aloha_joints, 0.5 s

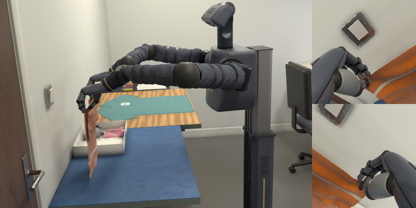R joints 101 25 -96 96 41 -73 83, 667 -55 338, 37 -2 -93, 93 -3 37, 0, tips 15 43 122, 22 56 125, 4 55 124, -12 52 122, -28 54 109. L joints 106 43 -104 97 50 -48 66, 687 162 337, 36 -6 -93, -92 14 -37, 0, tips 16 -41 123, 21 -55 125, 5 -55 125, -13 -51 121, -27 -53 109. Torso joints 736. Base. Camera 552 1682 748, -10 -96 -26, -99 12 -6
[1.847, 0.749, -1.820, 1.689, 0.870, -0.843, 1.148, 0.00, 0.016, -0.041, 0.123, 0.021, -0.055, 0.125, 0.005, -0.055, 0.125, -0.013, -0.051, 0.121, -0.027, -0.053, 0.109, 1.757, 0.441, -1.680, 1.676, 0.718, -1.282, 1.441, 0.00, 0.015, 0.043, 0.122, 0.022, 0.056, 0.125, 0.004, 0.055, 0.124, -0.012, 0.052, 0.122, -0.028, 0.054, 0.109, 0.736, 0.000, 0.000, 0.000]

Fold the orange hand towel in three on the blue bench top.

[1.775, 0.767, -1.844, 1.735, 0.808, -0.844, 1.194, 0.00, 0.017, -0.053, 0.118, 0.020, -0.047, 0.122, 0.004, -0.052, 0.123, -0.013, -0.052, 0.121, -0.027, -0.053, 0.109, 1.679, 0.455, -1.705, 1.717, 0.682, -1.279, 1.493, 0.00, 0.017, 0.053, 0.118, 0.021, 0.048, 0.122, 0.004, 0.054, 0.124, -0.012, 0.052, 0.122, -0.027, 0.054, 0.109, 0.737, 0.000, 0.000, 0.000]
